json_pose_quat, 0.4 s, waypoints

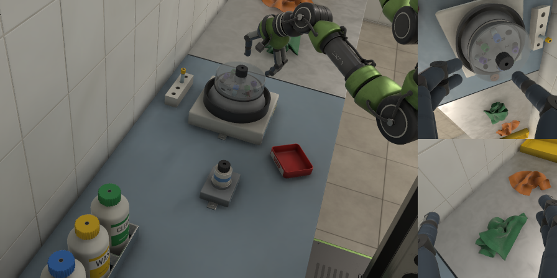R 453 -606 359, 60 -60 -54, -72 -69 -4, 126, tips 0 -75 146, 12 74 147, -12 74 147. L 469 -98 245, 22 -22 -95, 92 -29 28, 66, tips 0 42 145, 12 -40 147, -12 -41 146. Base. Camera 295 1102 973, 18 -74 -65, -94 -32 11
{"right": {"position": [0.453, -0.606, 0.359], "rotation": [0.172, 0.802, -0.356, 0.449], "gripper": 0.126, "thumb": [0.000, -0.075, 0.146], "index": [0.012, 0.074, 0.147], "middle": [-0.012, 0.074, 0.147]}, "left": {"position": [0.469, -0.098, 0.245], "rotation": [0.156, 0.802, 0.576, 0.024], "gripper": 0.066, "thumb": [0.000, 0.042, 0.145], "index": [0.012, -0.040, 0.147], "middle": [-0.012, -0.041, 0.146]}, "base": [0.000, 0.000, 0.000]}

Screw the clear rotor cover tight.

{"done": true}
